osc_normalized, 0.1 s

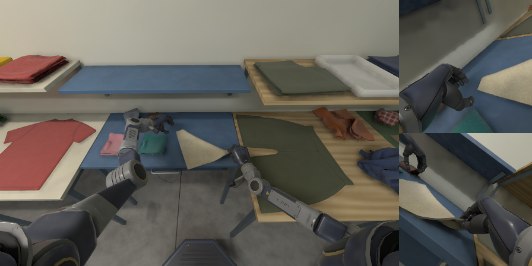R 562 -166 846, 68 19 -71, 68 19 71, 0, tips 16 42 125, 22 56 127, 2 50 125, -12 47 122, -28 49 110. L 726 179 859, 21 -34 -92, -84 41 -35, 38, tips 15 -20 124, 21 -73 125, 4 -74 125, -12 -74 121, -28 -76 109. Base. Head 0 48. Camera 113 0 1500, 67 0 -75, 0 -100 0

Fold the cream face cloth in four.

[0.000, 0.000, 0.000, 0.000, 0.000, 0.000, 1.00, 0.000, 0.000, 0.000, 0.000, 0.000, 0.000, 0.000, 0.000, 0.000, 0.000, 0.000, 0.000, 0.000, 0.000, 0.000, -0.032, 0.034, 0.038, 0.009, -0.023, 0.012, 0.20, 0.000, 0.000, 0.000, 0.000, 0.000, 0.000, 0.000, 0.000, 0.000, 0.000, 0.000, 0.000, 0.000, 0.000, 0.000, 0.000, 0.000, 0.000, 0.000, 0.000]
